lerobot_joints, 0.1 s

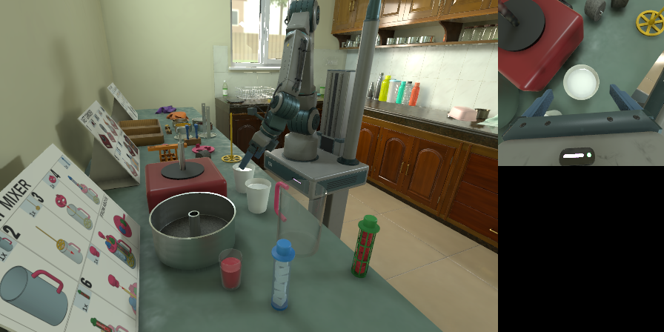R joints -24 8 17 138 -46 47 131, 370 117 125, 30 -40 -87, -81 -59 -1, 110. Torso joints 505. Base. Camera 769 861 447, -43 -82 -38, -89 46 1
{"j1.pos": -23.9, "j2.pos": 8.3, "j3.pos": 17.2, "j4.pos": 137.7, "j5.pos": -46.4, "j6.pos": 47.5, "j7.pos": 131.3, "grip.pos": 100, "t1.pos": 504.7, "forward.pos": 0.0, "left.pos": 0.0, "turn_left.pos": 0.0}

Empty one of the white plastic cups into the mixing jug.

{"j1.pos": -23.7, "j2.pos": 12.7, "j3.pos": 15.1, "j4.pos": 139.5, "j5.pos": -53.0, "j6.pos": 43.1, "j7.pos": 137.0, "grip.pos": 100, "t1.pos": 504.7, "forward.pos": 0.0, "left.pos": 0.0, "turn_left.pos": 0.0}
